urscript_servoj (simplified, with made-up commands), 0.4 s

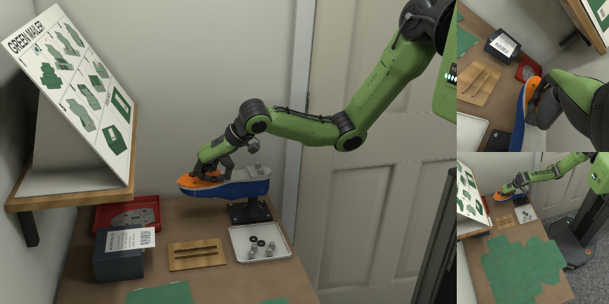R joints 11 21 103 -82 19, 524 -331 921, -6 -16 -99, 94 -34 0, 7, tips 18 31 107, 18 61 108, 7 45 64, -10 42 57. Torso joints 794. Base. Camera 776 566 1494, -28 -84 -46, -95 31 0
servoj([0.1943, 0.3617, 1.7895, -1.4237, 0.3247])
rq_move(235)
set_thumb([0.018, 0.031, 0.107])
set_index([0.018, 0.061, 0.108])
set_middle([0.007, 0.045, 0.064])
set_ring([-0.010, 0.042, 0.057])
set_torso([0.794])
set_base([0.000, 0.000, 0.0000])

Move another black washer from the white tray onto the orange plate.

servoj([0.1919, 0.3583, 1.7785, -1.4079, 0.3173])
rq_move(255)
set_thumb([0.018, 0.034, 0.104])
set_index([0.019, 0.057, 0.106])
